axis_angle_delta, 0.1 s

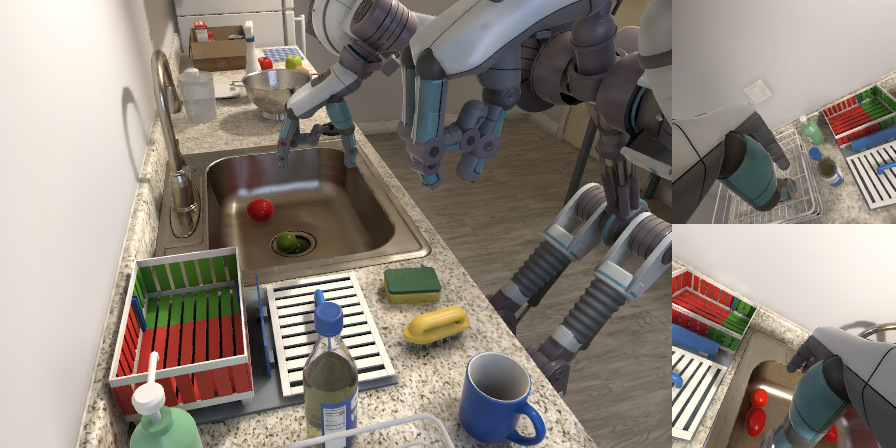R 668 -71 1127, -1 0 -100, 94 -34 0, 68, tips 21 -2 153, 21 118 155, 9 54 93. L 699 352 1312, 0 0 -100, -100 0 0, 5, tips 22 -39 153, 24 -74 155, 8 -54 93. Base. Camera 933 648 1496, -32 -77 -55, -92 39 -1

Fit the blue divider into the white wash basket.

right position: 0.0 0.0 0.0; gripper: 6.8; thumb: -0.1 -0.1 0.0; index: 0.0 0.0 0.0; middle: 0.0 0.0 -0.1
left position: 0.5 -1.5 0.2; rotation: 0.43 -0.64 -0.63 1.2; gripper: 0.0; thumb: 0.0 -0.4 -0.1; index: 0.1 0.3 -0.1; middle: 0.0 0.0 0.0
base: 0.0 0.0 0.0
